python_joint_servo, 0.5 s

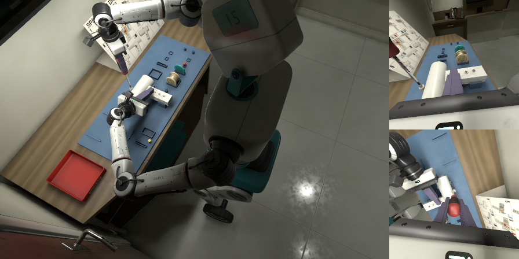R joints 110 1 -106 42 -66 95 -17, 588 -58 230, 0 0 -100, 83 -56 0, 29. L joints 64 30 -79 83 -54 45 -70, 485 -74 84, -6 -89 -44, -100 7 0, 0. Torso joints 328. Base. Camera 21 482 1091, 17 -40 -90, -92 -39 0
right.servo_j([1.919, 0.025, -1.845, 0.730, -1.148, 1.662, -0.304])
right.gripper.move(0.029)
left.servo_j([1.121, 0.526, -1.385, 1.450, -0.944, 0.790, -1.219])
left.gripper.move(0.000)
torso.move(0.328)
base.move(0.000, 0.000, 0.000)

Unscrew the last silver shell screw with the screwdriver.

right.servo_j([1.958, 0.011, -1.962, 0.720, -1.033, 1.623, 0.842])
right.gripper.move(0.000)
left.servo_j([1.123, 0.525, -1.390, 1.448, -0.949, 0.791, -1.214])
